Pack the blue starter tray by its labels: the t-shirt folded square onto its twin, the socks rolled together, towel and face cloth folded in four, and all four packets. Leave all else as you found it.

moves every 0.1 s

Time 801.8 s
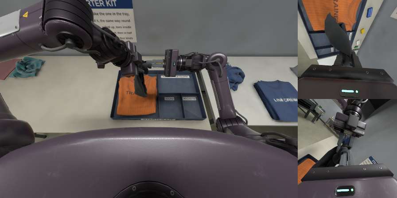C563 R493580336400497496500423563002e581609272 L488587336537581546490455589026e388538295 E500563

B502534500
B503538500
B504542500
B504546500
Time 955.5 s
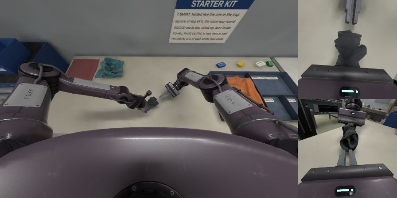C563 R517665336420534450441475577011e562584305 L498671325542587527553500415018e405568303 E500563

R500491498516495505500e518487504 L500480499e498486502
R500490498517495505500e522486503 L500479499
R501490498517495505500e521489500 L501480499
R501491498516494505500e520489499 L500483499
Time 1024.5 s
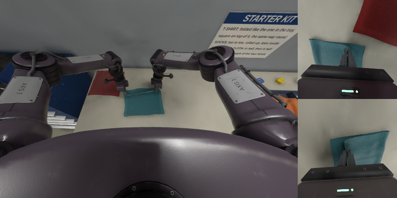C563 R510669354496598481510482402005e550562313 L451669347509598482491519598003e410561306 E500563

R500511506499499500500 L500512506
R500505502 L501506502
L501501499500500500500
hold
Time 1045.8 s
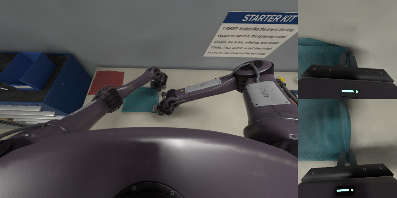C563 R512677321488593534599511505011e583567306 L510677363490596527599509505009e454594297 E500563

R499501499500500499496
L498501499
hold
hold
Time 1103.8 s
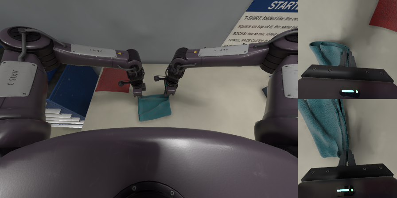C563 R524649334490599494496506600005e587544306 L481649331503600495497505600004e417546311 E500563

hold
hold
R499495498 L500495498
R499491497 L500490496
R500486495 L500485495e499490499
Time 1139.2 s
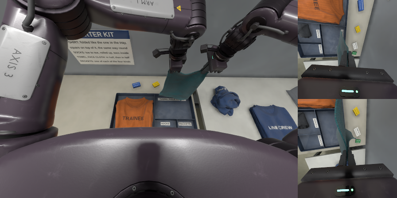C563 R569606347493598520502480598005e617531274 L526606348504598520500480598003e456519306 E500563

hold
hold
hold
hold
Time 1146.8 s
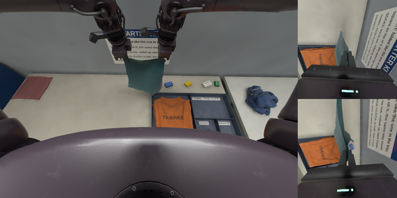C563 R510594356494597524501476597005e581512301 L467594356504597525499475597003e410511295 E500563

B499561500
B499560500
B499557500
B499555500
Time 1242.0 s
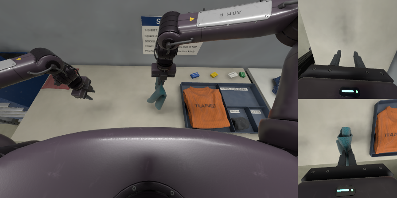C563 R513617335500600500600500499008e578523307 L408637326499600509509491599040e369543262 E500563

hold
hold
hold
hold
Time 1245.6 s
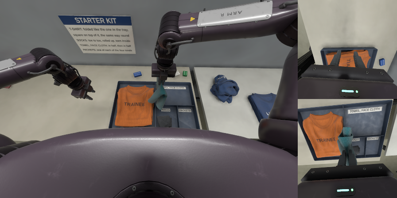C563 R513617335500600500600500499008e577523307 L407637326499600509509491599040e368543262 E500563

hold
hold
hold
hold
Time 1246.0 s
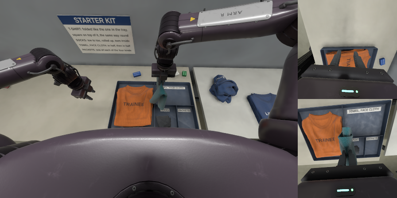C563 R513617335500600500600500499008e577523307 L408637326499600509509491599040e369543262 E500563

hold
hold
hold
hold
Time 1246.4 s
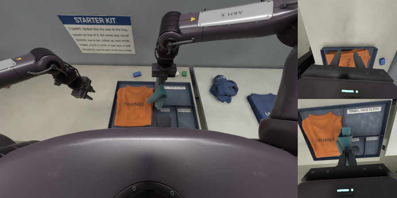C563 R513617335500600500600500499008e578523306 L408637326499600509509491599040e369543262 E500563

hold
hold
hold
hold
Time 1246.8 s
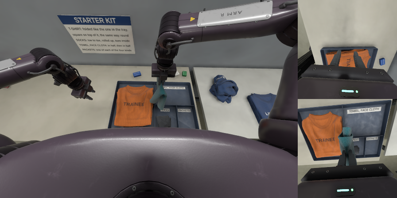C563 R513617335500600500600500499008e578523307 L408637326499600509509491599040e370543262 E500563

hold
hold
hold
hold
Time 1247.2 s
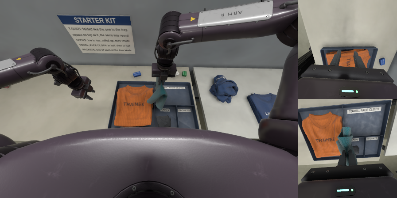C563 R513617335500600500600500499008e578523306 L408637326499600509509491599040e369543262 E500563

hold
hold
hold
hold
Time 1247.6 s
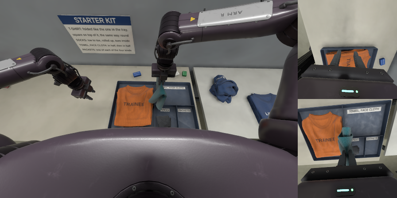C563 R513617335500600500600500499008e578523307 L408637326499600509509491599040e369543262 E500563

hold
hold
hold
hold
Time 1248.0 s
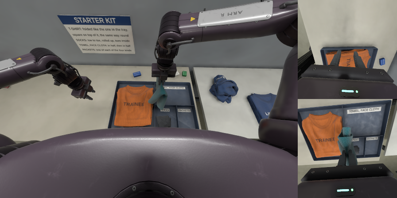C563 R513617335500600500600500499008e578523306 L408637326499600509509491599040e369543262 E500563

hold
hold
hold
hold
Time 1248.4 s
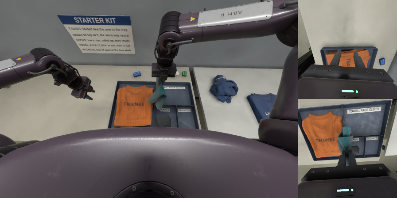C563 R513617335500600500600500499008e578523307 L408637326499600509509491599040e369543262 E500563

hold
hold
hold
hold
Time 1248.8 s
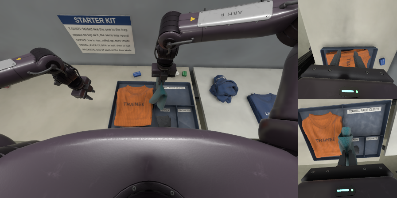C563 R513617335500600500600500499008e578523307 L408637326499600509509491599040e369543262 E500563

hold
hold
hold
hold
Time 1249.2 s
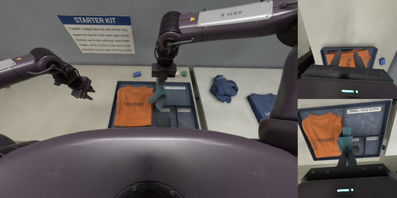C563 R513617335500600500600500499008e578523307 L408637326499600509509491599040e369543262 E500563

hold
hold
R509499502500499500500
R518499506500498500500
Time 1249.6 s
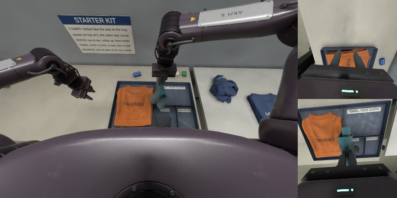C563 R514617336500600500600500500008e579523306 L408637326499600509509491599040e370543262 E500563

R527499510500498500500
R535500513500498500500
R538500514500497500500
R538499513500497500500
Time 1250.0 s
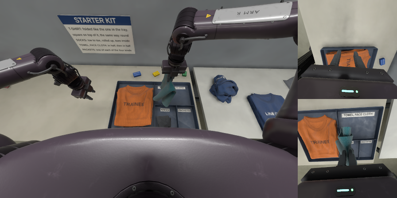C563 R528617341500600500600500503008e587523302 L408637326499600509509491599040e369543262 E500563

R538499512501497500500
R538500511501497500500e515499490
R538499509500497500500
R538499508500497500500
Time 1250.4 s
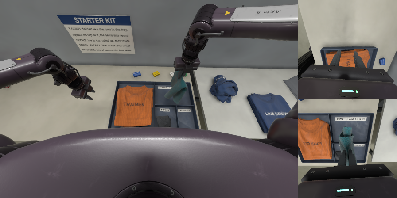C563 R544617347499600500600501507008e595523297 L408637326499600509509491599040e369543262 E500563

R538500506500497500500
R539500504500497499500
R539500502500496499500
R539500502500496500500
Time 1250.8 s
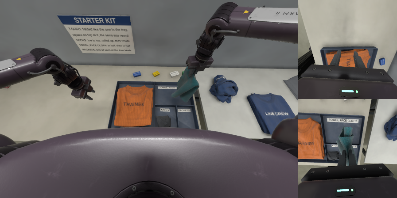C563 R560617349500600500599500512008e602524292 L408637326499600509509491599040e369543262 E500563

R538500501500496500500e511500489
R539500501501496500500e510499489
R538500501501496500500
R539500500500496500500
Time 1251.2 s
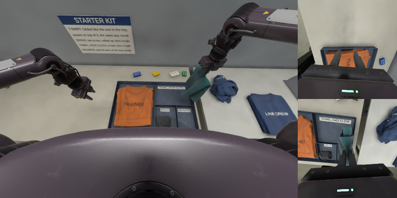C563 R577618351499600500598500518008e608525286 L408637326499600509509491599040e369543262 E500563

R539501500500496500500
R539502500500496500500
R539501500500496499500
R539501500500496499500e505509497
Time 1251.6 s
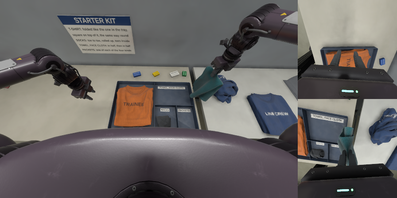C563 R594619351499600500597501523008e611527282 L408637326499600509509491599040e369543262 E500563

R539501500500496500500e504507497
R538502498500496500500e502504499
R530501499
R521501498500498499500
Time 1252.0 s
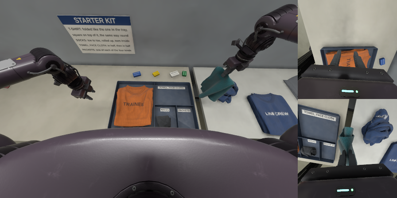C563 R609619352499600500596501528008e613529280 L408637326499600509509491599040e369543262 E500563

R511499499
R503499499500499500500
hold
hold
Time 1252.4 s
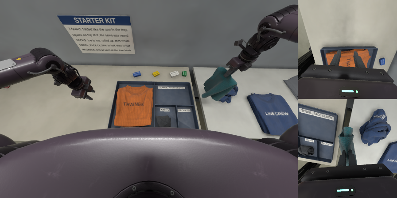C563 R613620352500600500596500529008e614529280 L408637326499600509509491599040e369543262 E500563

hold
hold
R498498498
R497498499
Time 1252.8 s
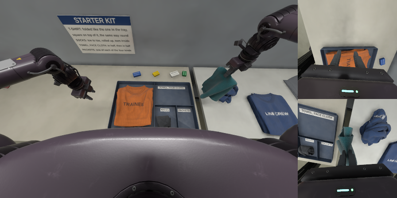C563 R613620352500600500596500529008e613529280 L408637326499600509509491599040e369543262 E500563

hold
hold
R499499498
hold
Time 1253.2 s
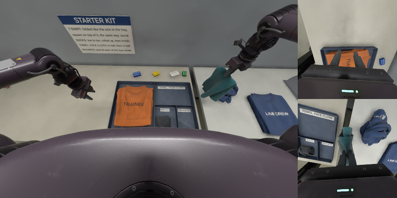C563 R612619352500600500596500529008e613529280 L408637326499600509509491599040e369543262 E500563

hold
R500501499 L499501499
R500507499e498508503 L499507499e501507503
R499515498e498516503 L500516498e501516503
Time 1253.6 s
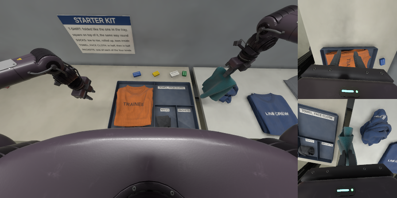C563 R612620352500600500596500529008e613529280 L407638326499600509509491599040e369543262 E500563

R500522498e498521503 L500522499e501521504
R500523499e498522504 L500524499e501520504
R500521499e498521503 L500522499e501519504
R500519499e498520503 L499520499e501519503
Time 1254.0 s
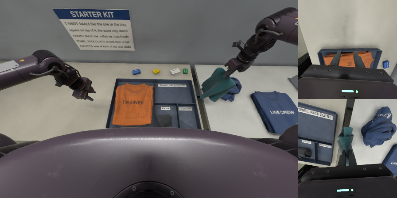C563 R612621352500600500596500529008e614530280 L408639326499600509509491599040e369544262 E500563

R499517498e498519503 L499517499e501519502
R499512498e498517502 L500512498e501517501
R499505498e498510502 L500505498e502511501
hold
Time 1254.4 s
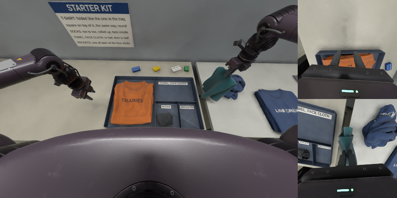C563 R612619352500600500596500529008e614529280 L407637326499600509509491599040e369543262 E500563

hold
hold
R500500499 L500501499
hold
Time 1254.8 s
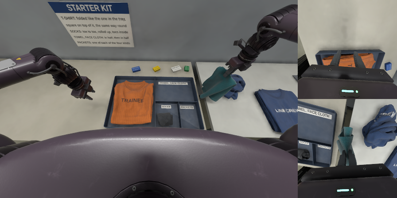C563 R612619352500600500596500529008e613529280 L407637326499600509509491599040e369543262 E500563

hold
R496499499
R490499499
R484500500500501500500
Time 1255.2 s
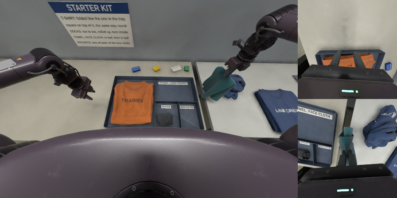C563 R611620352500600500596500529008e613529280 L408637326499600509509491599040e369543262 E500563

R480501501
R478502501501501500500
R478503501501502500500
R478503501500502500500
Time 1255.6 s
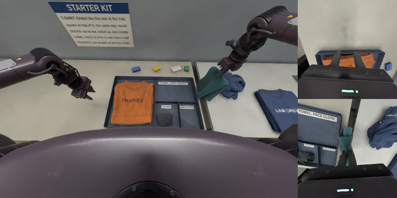C563 R601621353500600500597500526008e612529282 L408637326499600509509491599040e369543262 E500563

R479503502500502500500
R479503502500503500500
R479504502500504499500
R480506502501504499500
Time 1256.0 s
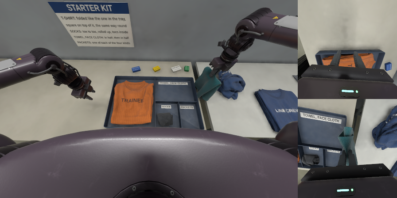C563 R592623354501600500598499521008e610530286 L408637326499600509509491599040e369543262 E500563

R480506503501505499500
R480507502500505499500
R480507502500505499500
R481508502500505499500e487500514
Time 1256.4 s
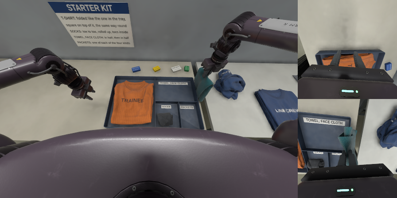C563 R583626356502600500599498514008e606531290 L408637326499600509509491599040e369543262 E500563

R482508502501505498500
R482509502501505498500
R482509502501504498500
R483510502501504498500
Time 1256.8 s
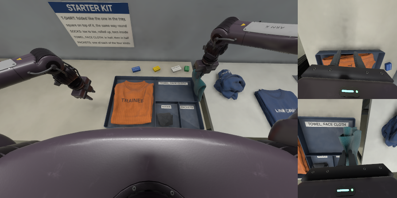C563 R575630357505600501600495508008e602532295 L408637326499600509509491599040e369543262 E500563

R483510502500504498500
R486508501500504498500
R490506500
R495503499
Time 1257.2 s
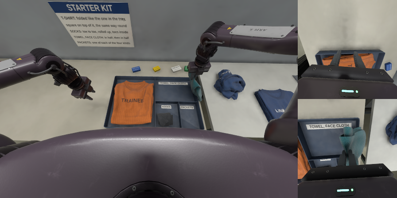C563 R569634358508600501600492503008e597534299 L408637326499600509509491599040e369543262 E500563

R499501499
hold
R501499499500501500500
hold
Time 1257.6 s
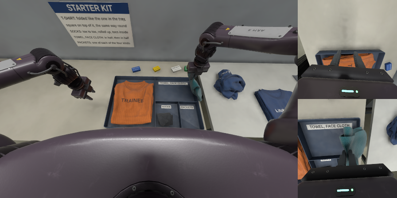C563 R568635358508600501600492503008e597534299 L408637326499600509509491599040e369543262 E500563

hold
hold
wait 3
R497502500
R493505501501501499500
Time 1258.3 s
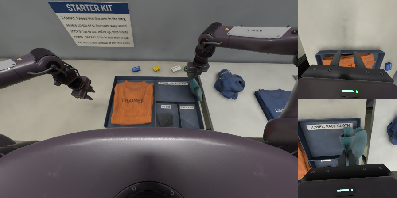C563 R567636359508600500600492503008e596534300 L408637326499600509509491599040e369543262 E500563

R489509502501501498500
R486511503500501497500
R484512503500501497500
R484511503501501497500
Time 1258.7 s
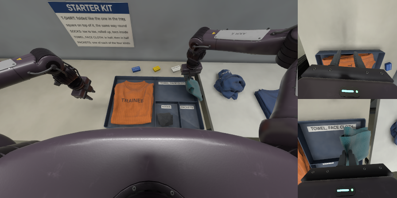C563 R562640360512599501599488501008e590537304 L408637326499600509509491599040e369543262 E500563

R484511502501502498500
R485511502501502498500
R485512501500501497500
R485512501500500497500
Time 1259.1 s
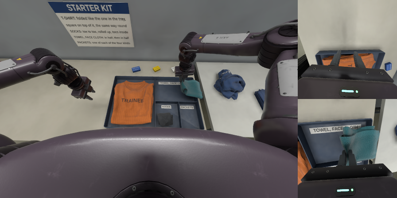C563 R554646362516599501599484500008e583541309 L408637326499600509509491599040e369543262 E500563

R485512500501500497500
R485512500501500497500
R485512500500500497500
R485511500500500496500
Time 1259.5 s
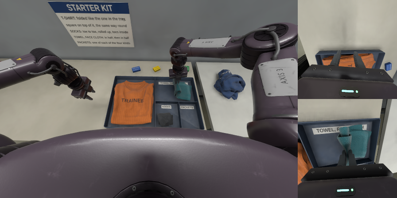C563 R548651362520598501598480500008e575545312 L408637326499600509509491599040e369543262 E500563

R485512499501500496500
R485512498501500497500
R486512498500500497500
R486512498500500497500
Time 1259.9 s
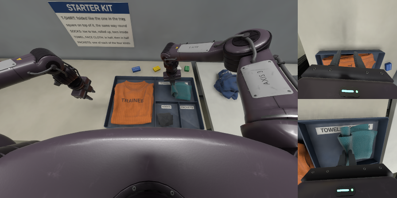C563 R540657362525597502597475500008e566549314 L408637326499600509509491599040e369543262 E500563

R485512497501500497500
R485511497501500497500
R485511498500500497500
R485512498500500497500
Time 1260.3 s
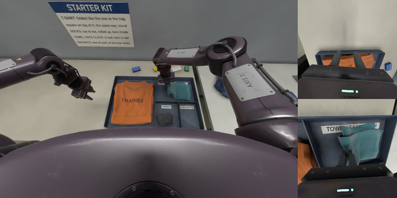C563 R533663362529596502596471500008e556555315 L408637326499600509509491599040e369543262 E500563

R485512497
R485511497501500498500
R488509498501500498500
R492506498500500498500
